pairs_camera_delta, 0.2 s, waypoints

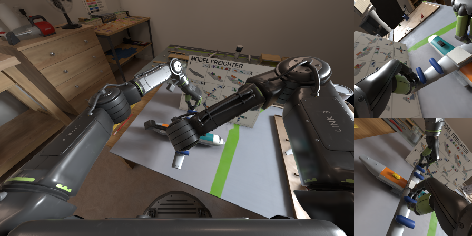R 32 88 497, 0 65 76, 31 -72 62, 11, tips 15 33 125, 24 59 126, 6 60 125, -10 42 56, -22 41 51. L 80 -56 628, 0 65 76, -97 -19 16, 0, tips 15 -42 123, 24 -50 125, 6 -50 125, -10 -42 60, -21 -41 54. Base. Head 0 49. Camera 533, 0 -65 -76

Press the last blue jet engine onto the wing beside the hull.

R: position x=+0 y=+2 z=+2 rotation rx=+0.0 ry=+0.1 rz=+0.0 grip=-1 thumb thumb_x=+0 thumb_y=-1 thumb_z=+0 index index_x=+0 index_y=+1 index_z=+0 middle middle_x=+0 middle_y=+1 middle_z=+0 ring ring_x=+0 ring_y=+0 ring_z=+0 little little_x=+1 little_y=-1 little_z=+1 | L: position x=+0 y=+0 z=+0 rotation rx=+0.0 ry=-0.1 rz=+0.0 thumb thumb_x=+0 thumb_y=-2 thumb_z=-1 index index_x=-1 index_y=+2 index_z=-1 middle middle_x=+0 middle_y=+1 middle_z=-1 ring ring_x=+0 ring_y=+0 ring_z=+0 little little_x=+0 little_y=+0 little_z=+0 | base forward=+0 left=+0 turn_left=+0.0
